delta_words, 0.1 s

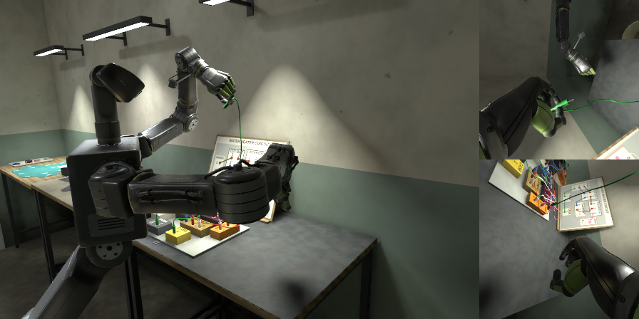R 122 357 936, 35 93 12, -33 0 95, 12, tips 17 28 106, 17 66 108, 6 43 74, -10 40 67, -21 39 59. L -32 46 1116, 57 77 29, -45 -1 89, 1, tips 17 -35 106, 19 -56 108, 7 -45 63, -10 -43 56, -22 -41 51. Base. Camera 564, -1 21 98, 100 4 0

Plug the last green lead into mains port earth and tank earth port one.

R left 8 down 9 near 17 tipnear 2 ccw 7 tipleft 6 open 1t500500500i500500500m500501500r500500500l500500500 L right 2 down 1 near 24 cw 3 close 1t501492496i502511493m500501501r500500500l500500500 B500500500
